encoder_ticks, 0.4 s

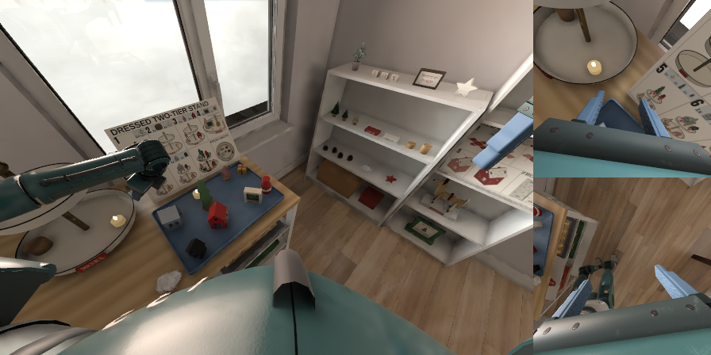R joints 129 73 -93 115 -63 115 -132, 328 -332 424, 0 0 -100, 0 -100 0, 110. L joints 60 64 -75 103 43 -100 121, 446 449 133, 9 59 -80, 99 -14 1, 60. Torso joints 471. Base. Head 6 46. Camera 109 9 580, 69 7 -72, 11 -99 0
3520,2877,986,3358,1329,3360,548,110,2726,2773,1195,3225,2536,910,3425,60,471,0,0,2048,2117,2569

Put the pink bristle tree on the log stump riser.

3520,2877,986,3359,1330,3360,548,110,2820,2633,1117,3247,2412,918,3278,60,471,0,0,2048,2116,2568
